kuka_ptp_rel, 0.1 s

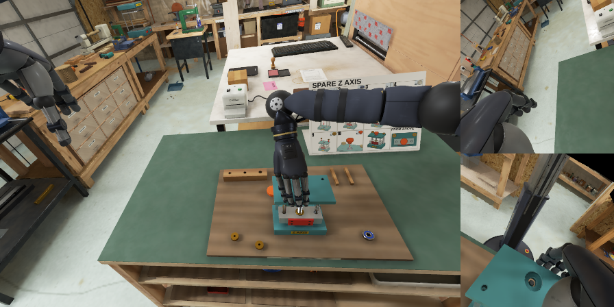R joints 62 31 -72 72 99 -105 -105, 471 -183 185, -8 -13 -99, -86 51 1, 84, tips 14 -3 125, 20 96 125, 4 97 125, -13 97 122, -27 92 108. L joints 85 45 -56 102 62 -97 46, 584 221 497, 0 0 -100, -100 0 0, 96, tips 15 12 123, 21 -106 124, 4 -106 125, -13 -107 122, -28 -104 102. Torso joints 906. Base. Camera 188 97 646, 72 -26 -64, -44 -89 -13

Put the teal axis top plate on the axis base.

R: PTP_REL {A1 -0.04, A2 -0.13, A3 -0.04, A4 -0.24, A5 -0.09, A6 0.05, A7 -0.15}
R: GRIP(69.1)
